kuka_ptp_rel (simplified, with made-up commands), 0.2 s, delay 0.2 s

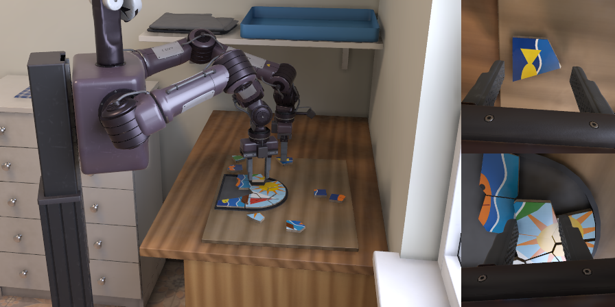R joints 111 -10 -126 77 -55 28 -92, 488 77 53, 0 0 -100, 100 2 0, 44. L joints 102 22 -126 59 -68 25 -70, 622 235 50, 0 0 -100, -31 -95 0, 72. Torso joints 670. Base. Camera 11 -1620 883, 20 90 -39, 97 -22 0

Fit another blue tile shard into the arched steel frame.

R: PTP_REL {A1 -1.57, A2 0.17, A3 0.90, A4 -0.86, A5 -1.38, A6 -1.27, A7 -1.14}
R: GRIP(32.0)
L: PTP_REL {A1 -0.80, A2 -0.14, A3 -0.10, A4 -0.41, A5 0.64, A6 -0.28, A7 0.05}
